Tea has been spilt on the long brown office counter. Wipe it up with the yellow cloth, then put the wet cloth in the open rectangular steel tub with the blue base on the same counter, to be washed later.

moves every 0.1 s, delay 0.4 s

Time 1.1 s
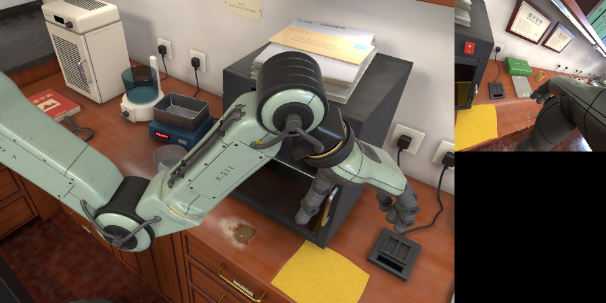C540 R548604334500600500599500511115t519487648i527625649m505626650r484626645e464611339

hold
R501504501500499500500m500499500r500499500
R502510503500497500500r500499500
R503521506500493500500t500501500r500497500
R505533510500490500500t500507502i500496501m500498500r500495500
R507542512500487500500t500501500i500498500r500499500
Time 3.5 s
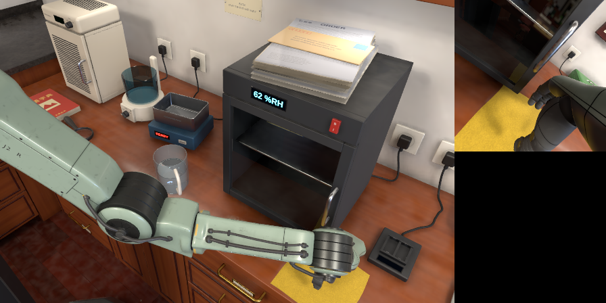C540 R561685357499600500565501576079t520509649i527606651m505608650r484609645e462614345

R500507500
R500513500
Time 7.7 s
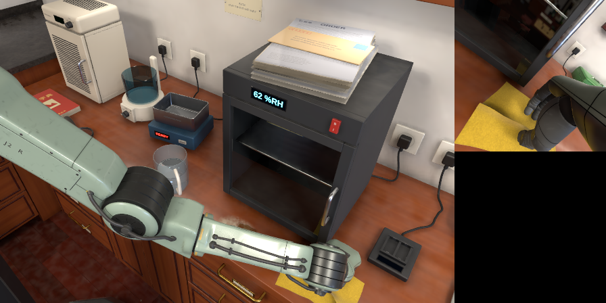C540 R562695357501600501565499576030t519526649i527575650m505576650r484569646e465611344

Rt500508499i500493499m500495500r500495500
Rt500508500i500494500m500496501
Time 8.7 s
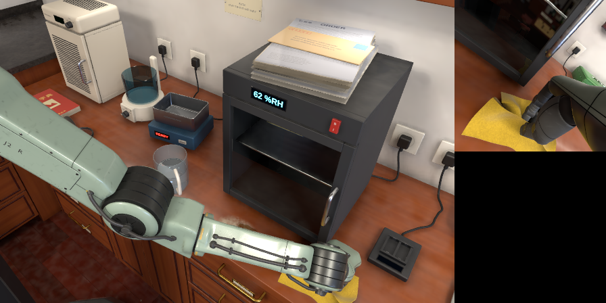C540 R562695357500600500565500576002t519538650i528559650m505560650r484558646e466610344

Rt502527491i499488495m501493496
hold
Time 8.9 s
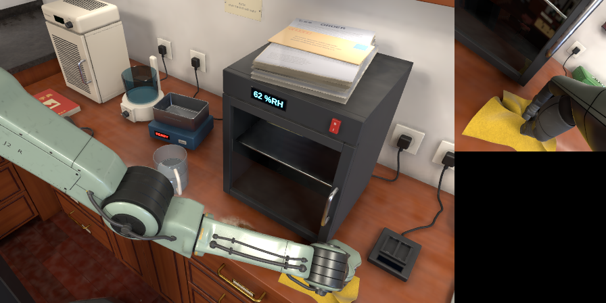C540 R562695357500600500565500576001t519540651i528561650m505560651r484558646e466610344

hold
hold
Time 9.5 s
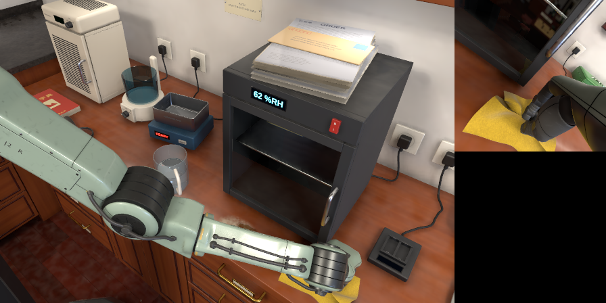C540 R562695357501600500565499576000t520541650i528560650m506560650r484558646e466610344

R487476491
R483475494500502501500
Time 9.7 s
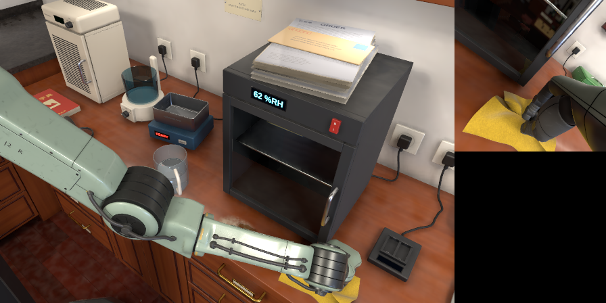C540 R561695357500600500565499576000t520541650i528560650m506560650r484558646e466610344

R481477498500505501500
R479480502500506501500m500491496
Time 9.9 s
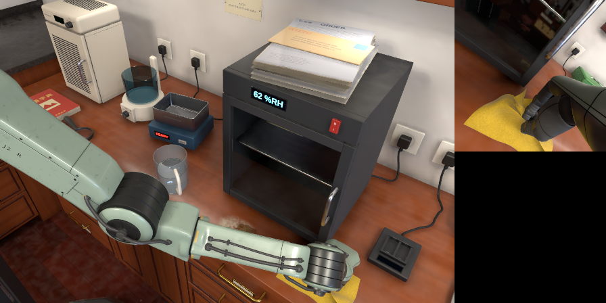C540 R560692356501600501565499576000t519542650i528560650m506561651r484558646e462614344

R476482508500508501500
R475485513500510501500
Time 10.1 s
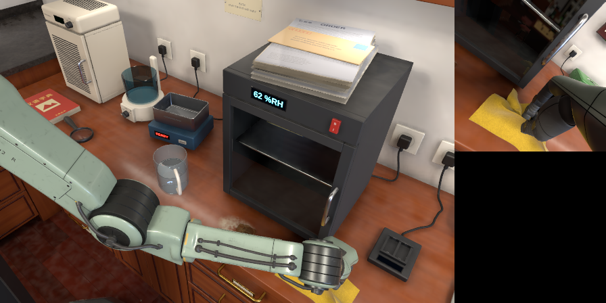C540 R557687354501600500565499576000t519542650i528560650m506561651r484558646e458618344

R475487516500512501500
R475489519500514501500
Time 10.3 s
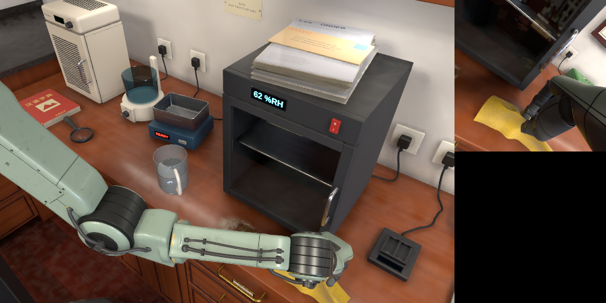C540 R551681354501600500569499572000t519542650i528560650m505561651r484558646e449625345

R477491522500516501500
R481494524500517501500
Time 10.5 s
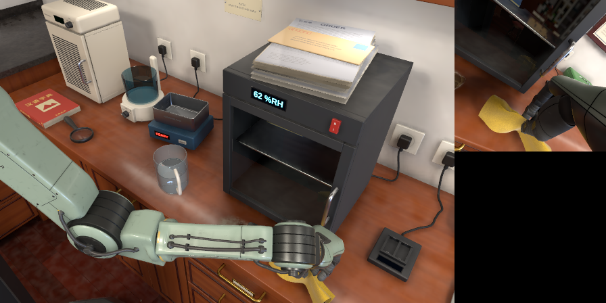C540 R547678356501600500573499568000t519543650i528560650m505561651r484558646e445628346

R485496524500517500500
R487498523500516500500
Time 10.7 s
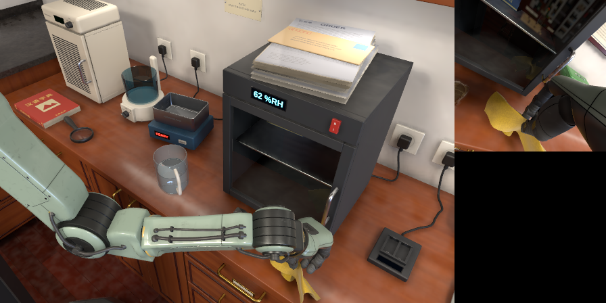C540 R541675360500600500580500560000t519543650i528560650m505561651r484558646e438632349

R489499523500516501500
R491500523500516500500
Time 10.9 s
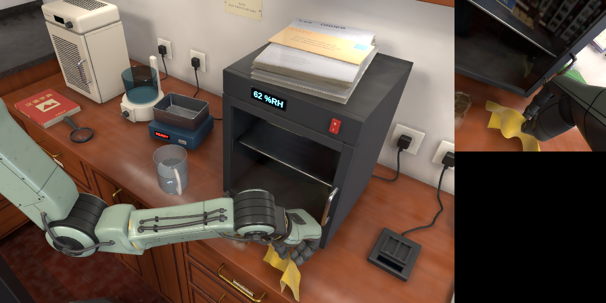C540 R537673365500600500587500549000t519543650i528560650m505561651r484558646e431636352

R493501522500516500500
R494501522500516500500
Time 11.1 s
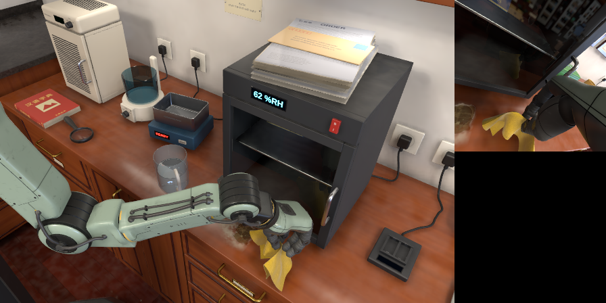C540 R533673370500600500593500538000t519543650i528560650m505561651r484558646e425638355

R493502523500517500500
R493502523500517500500
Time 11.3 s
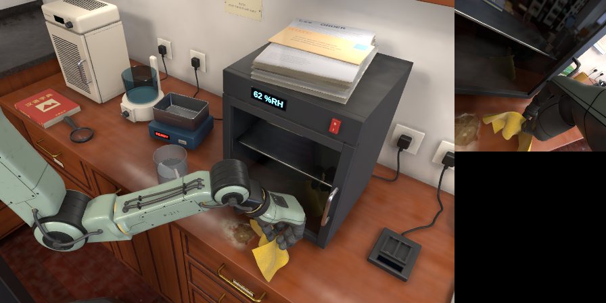C540 R531673375500600500597500525000t519543650i528560650m505561651r484558646e422639358

R494501521500515500500
R495501518500513500500
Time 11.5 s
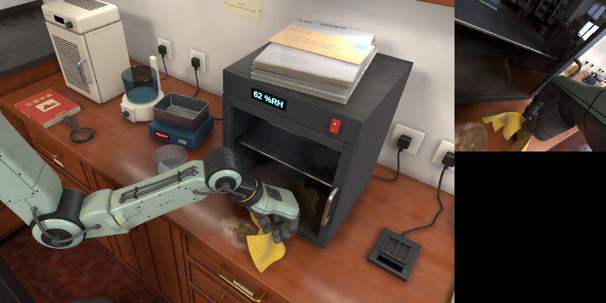C540 R530673380500600500599500513000t519544649i528560650m505561651r484558646e419640360

R496501513500509500500
R498501506500504500500
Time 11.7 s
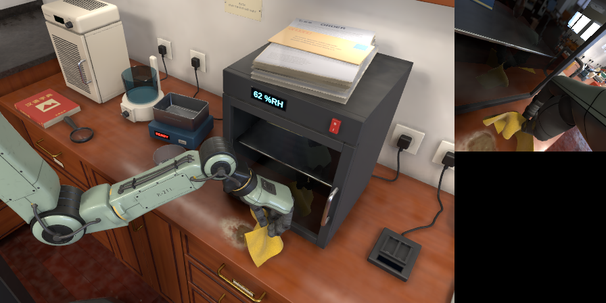C540 R528673385500600500600500499000t519544649i528560650m505560651r484558646e417640362

R500500501
hold
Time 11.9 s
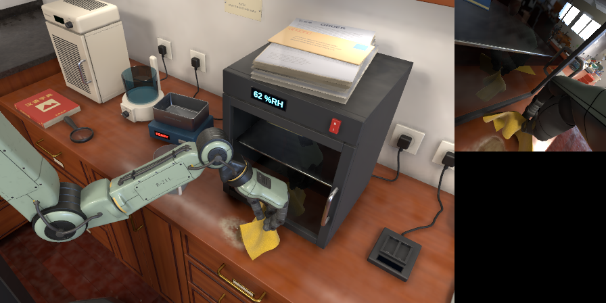C540 R526674390500600500599500488000t519544649i528560650m505560651r484558646e417640364

hold
hold
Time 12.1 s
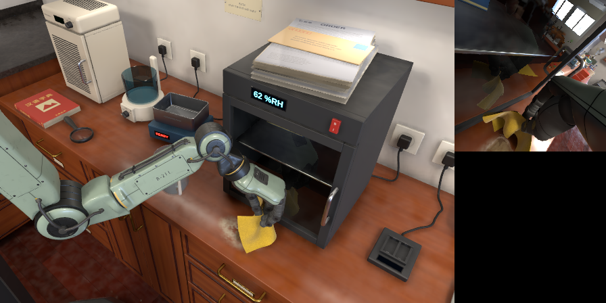C540 R526674392500600500598500482000t519544649i528560650m505560651r484558646e417640366

hold
hold
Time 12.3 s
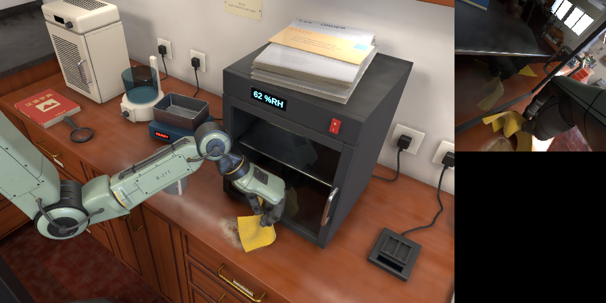C540 R526674392500600500598500482000t519544649i528560650m505560651r484558646e417640366

hold
hold
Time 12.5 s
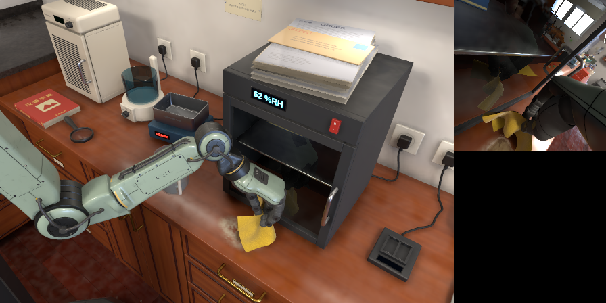C540 R526674392500600500598500482000t519544649i528560650m505560651r484558646e417640366

hold
hold
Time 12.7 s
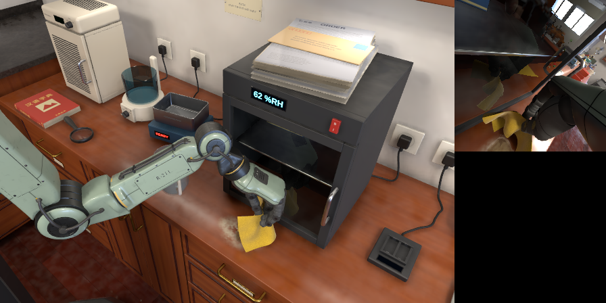C540 R526674392500600500598500482000t519544649i528560650m505560651r484558646e417640366

R500506500
R500513500
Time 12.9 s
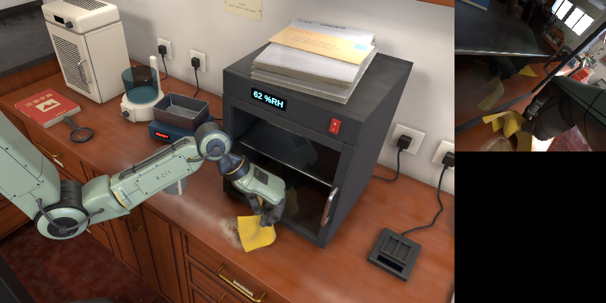C540 R526674392500600500598500482000t519544649i528560650m505560651r484558646e417640366

R500520500
R500524500
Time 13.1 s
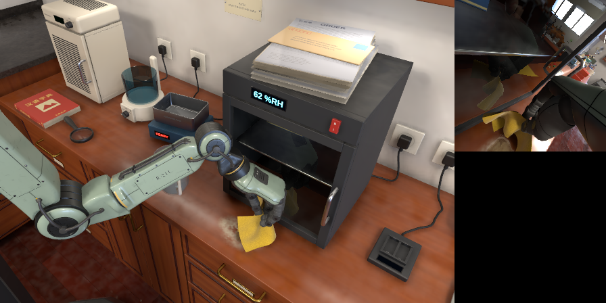C540 R526674392500600500598500482000t519544649i528560650m505560651r484558646e417640366

R499526500
R499526500
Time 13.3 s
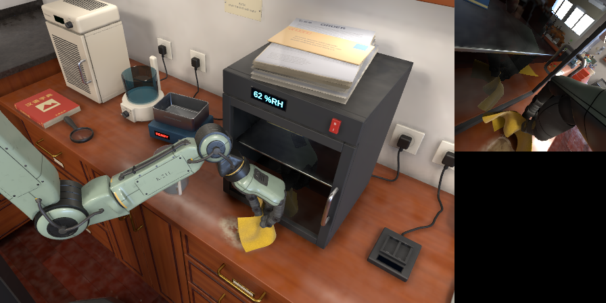C540 R526676392500600500598500482000t519544649i528560650m505560651r484558646e417640366

R498525501
R496523503
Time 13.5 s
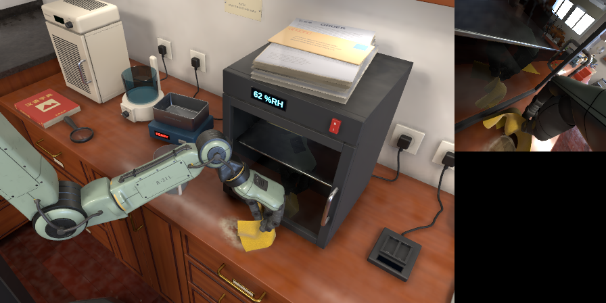C540 R526681392500600500598500482000t519544649i528560650m505560651r484558646e416640365

R487515510
R476510518
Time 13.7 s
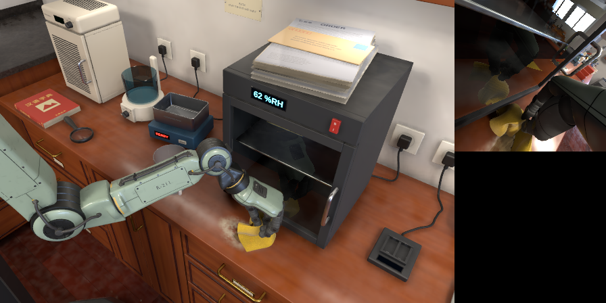C540 R526686392500600500598500482000t519544649i528560650m505559651r484558646e415641365

R473506521
R472502522
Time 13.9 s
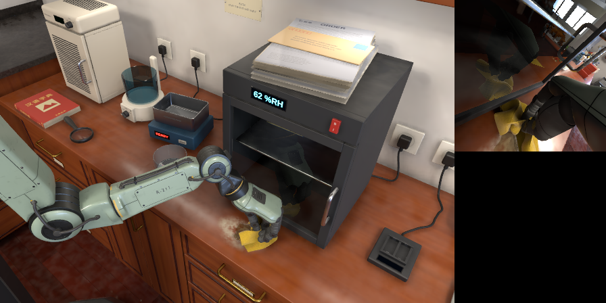C540 R525692392500600500598500482000t519544649i528560650m505559651r484558646e414641365

R472502522500500501500
R472502522
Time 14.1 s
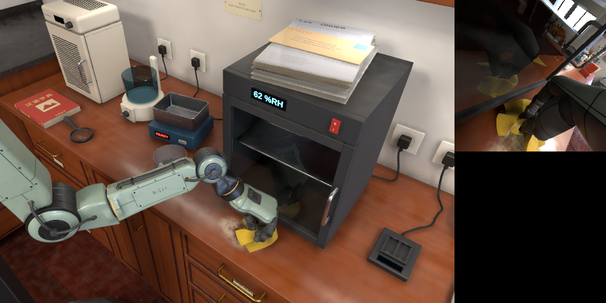C540 R522694395500600500598500482000t519545649i528561650m505559651r484558646e412641365

R472502522
R471502519
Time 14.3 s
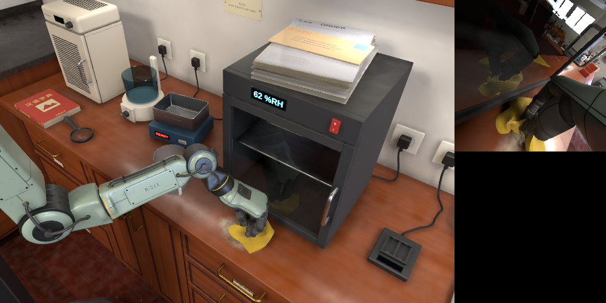C540 R514694401501600500598499482000t519545649i528561650m505559651r484558646e406642364

R472502506
R477502491
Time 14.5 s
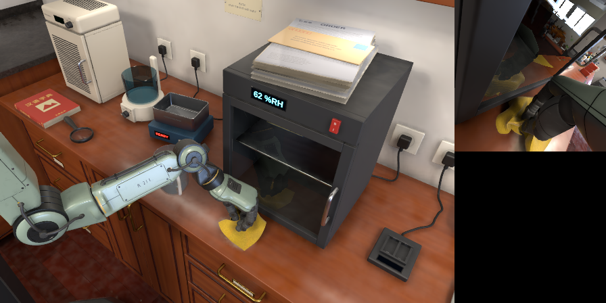C540 R510694405501600500598499482000t519545649i528561650m505559651r484558646e405643364

R494502480
R512502475
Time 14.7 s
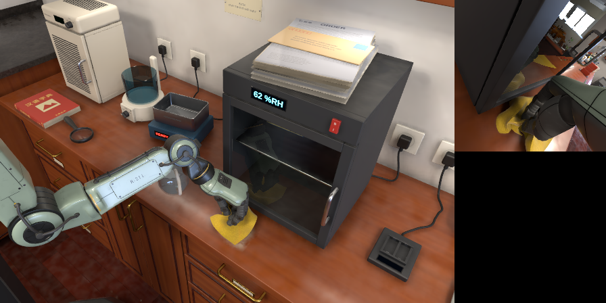C540 R504694409501600500598499482000t519545649i528561650m505559651r484558646e402643364

R523502475
R527502476
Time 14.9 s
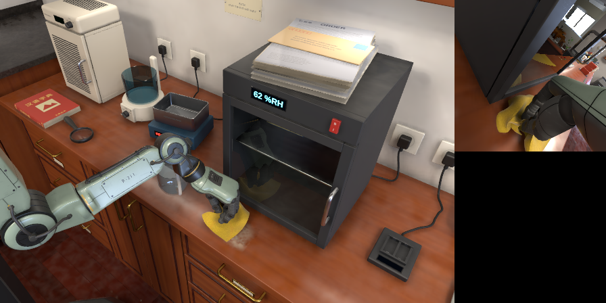C540 R498694410501600500598499482000t519545649i528561650m505559651r484558646e398643362

R528502477
R528501477
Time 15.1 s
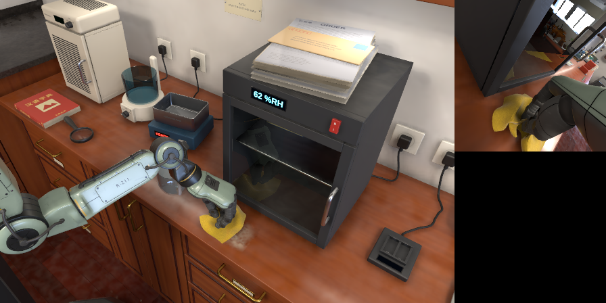C540 R498694405500600500598500482000t519545649i528561650m505559650r484558646e395644360

R527502476
R525502475
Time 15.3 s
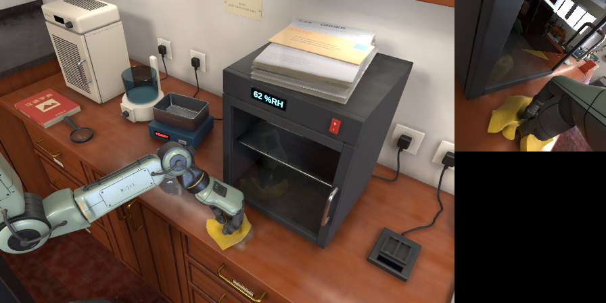C540 R504694400500600500598500482000t519545649i528561650m505559650r484558646e397644360

R512502474
R497501475
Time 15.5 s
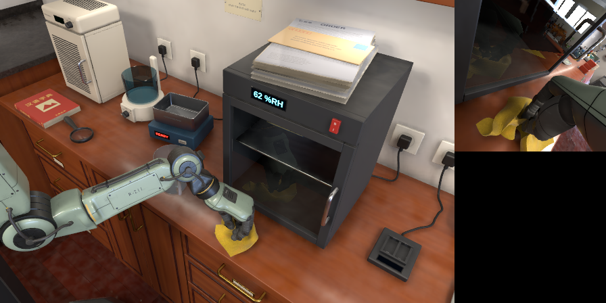C540 R510694395499600500598501482000t519545649i528561650m505559650r484558646e400643361

R482501489
R473502506
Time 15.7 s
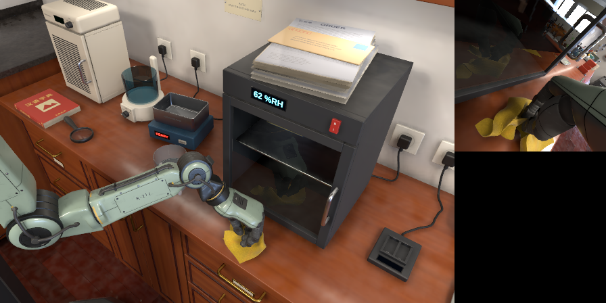C540 R515694390499600500598501482000t519545649i528561650m505559650r484558646e404643362

R470502517
R471502521
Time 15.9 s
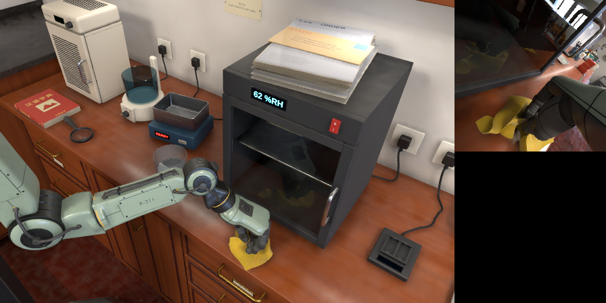C540 R517694385499600500598501482000t519545649i528561650m505559650r484558646e405643361

R473502522
R473501522
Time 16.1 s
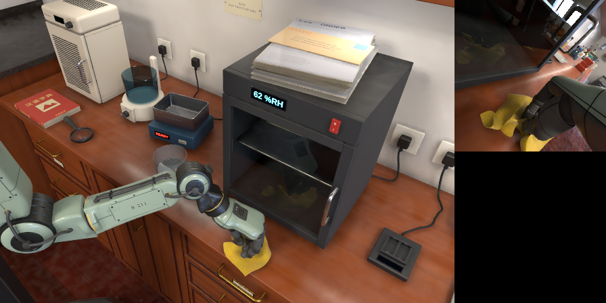C540 R513694384500600500598500482000t519545649i528561650m505559650r484558646e401643360

R472501522
R473502521
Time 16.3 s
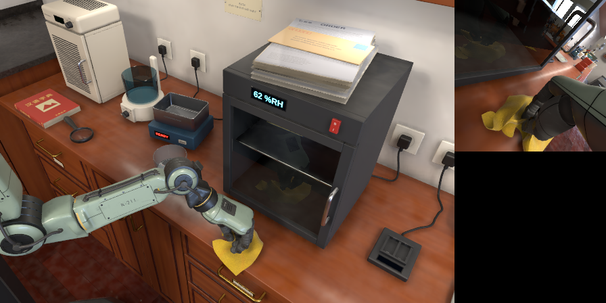C540 R506694388500600500598500482000t519545649i528561650m505559650r484558646e396644359

R479502517
R486501511
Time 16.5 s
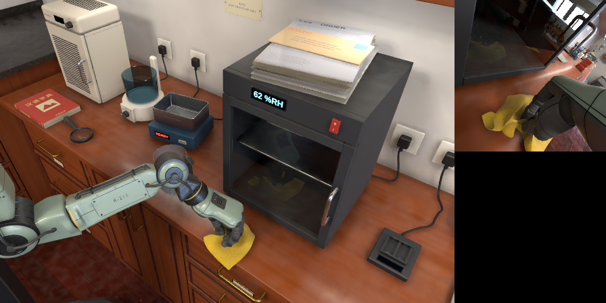C540 R500694392501600500598499482000t519545649i528561650m505559650r484558646e393644357

R493501505
hold
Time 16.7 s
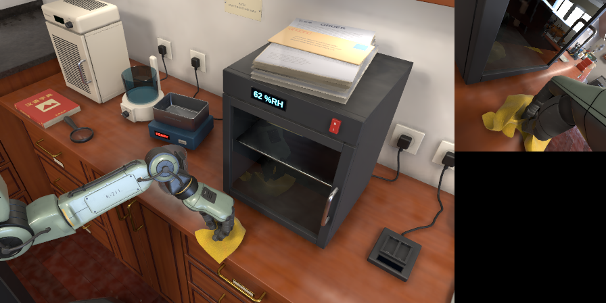C540 R494694397501600500598499482000t519545649i528561650m505559650r484558646e390644356

hold
hold
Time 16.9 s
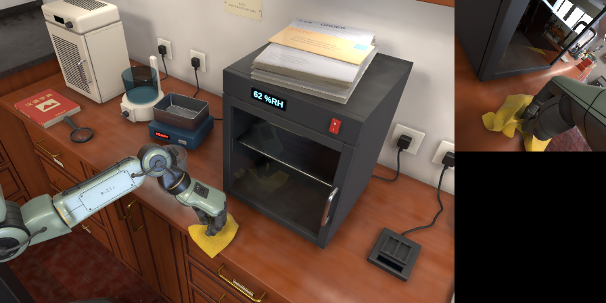C540 R490694400501600500598499482000t519545649i528561650m505559650r484558646e388644355

R500495501
R500488501500499500500
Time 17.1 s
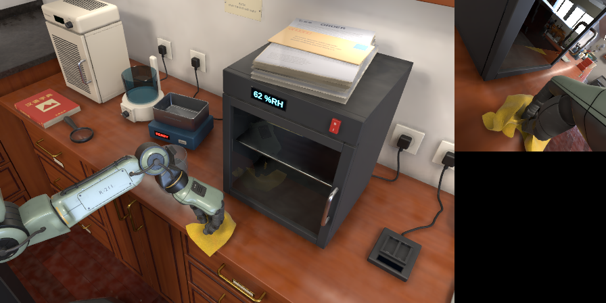C540 R489694401500600500598500482000t519545649i528561650m505559650r484558646e387644354

R500475502500497500500
R500463503500496500500
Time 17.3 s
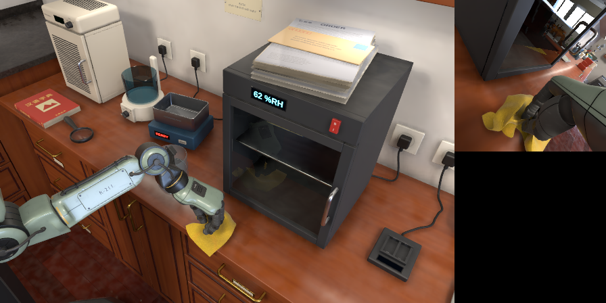C540 R489694401500600500598500482000t519545649i528561650m505559650r484558646e387644354

R500455503500496500500
R500451503500496501500
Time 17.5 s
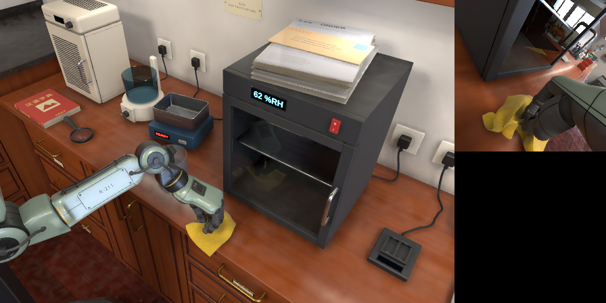C540 R489693401500600500598500482000t519545649i528561650m505559651r484558646e387644354

R500450504500495501500
R500449505500495501500
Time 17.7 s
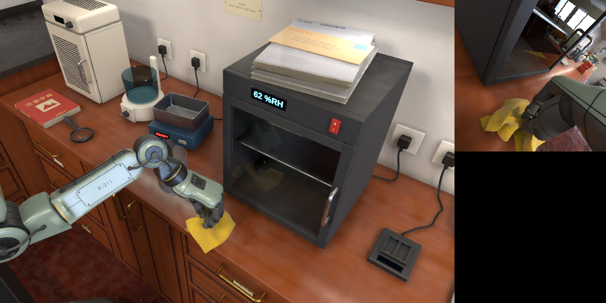C540 R489686402500600500599500485000t519545649i528561650m505559651r484558646e388644354

R498450508500494501500
R496452512500493500500
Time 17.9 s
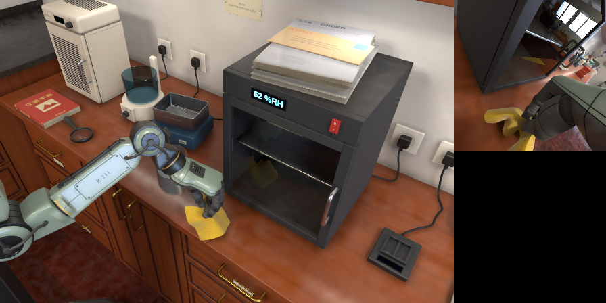C540 R489676403501600500599499488000t519545649i528561650m505559651r484558646e389644355

R493455519500493500500
R490459526500492501500
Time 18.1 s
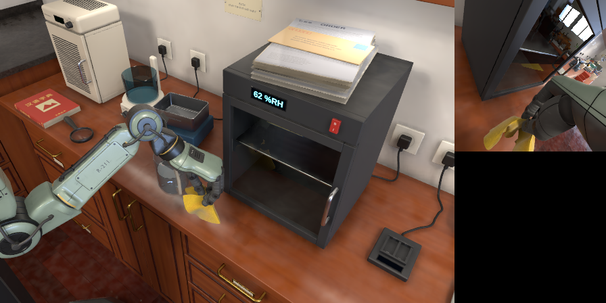C540 R489662404500600500600500493000t519545649i528561650m505559650r484558646e394644359

R486466533500491501500
R483473538500490501500
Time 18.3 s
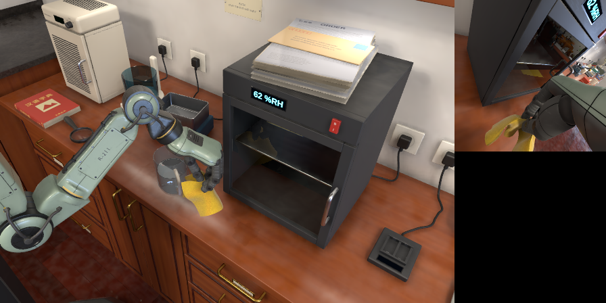C540 R488653406500600500600500497000t519545649i528561650m505559650r484558646e397644361

R481479542500489501500
R481485544500489501500
